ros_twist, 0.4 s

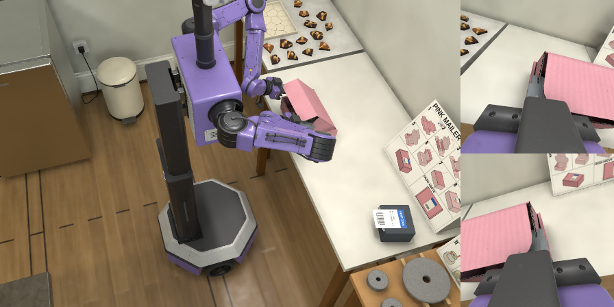R 446 -103 129, 91 -3 -42, -6 -100 -5, 2. L 448 113 130, 91 3 -41, 5 -100 4, 2. Base. Camera -202 -1156 1626, 16 56 -82, 96 -29 -1

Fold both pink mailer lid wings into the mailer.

right_twist: {linear: {x: -0.004, y: 0.001, z: -0.006}, angular: {x: 0.00, y: -0.06, z: 0.00}}
right_gripper: {position: 0.000}
left_twist: {linear: {x: -0.003, y: 0.001, z: -0.007}, angular: {x: 0.00, y: -0.06, z: 0.00}}
left_gripper: {position: 0.001}
cmd_vel: {linear: {x: 0.000, y: 0.000}, angular: {z: 0.000}}
